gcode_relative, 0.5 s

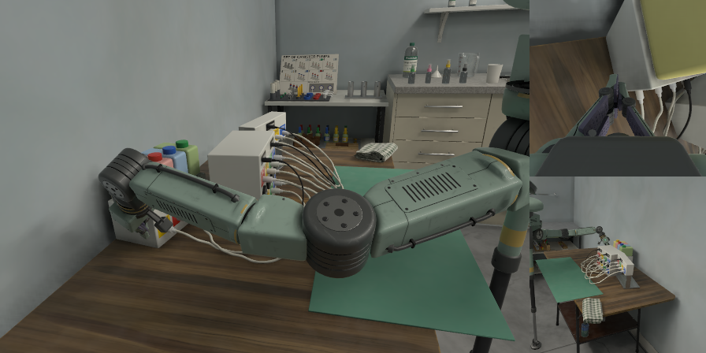R 927 -256 826, 16 -62 -77, -62 -67 42, 0. Base. Camera 710 484 1229, -9 -92 -37, -99 11 -4

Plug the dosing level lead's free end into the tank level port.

G91 G1 X1.7 Y-9.4 Z-11.7
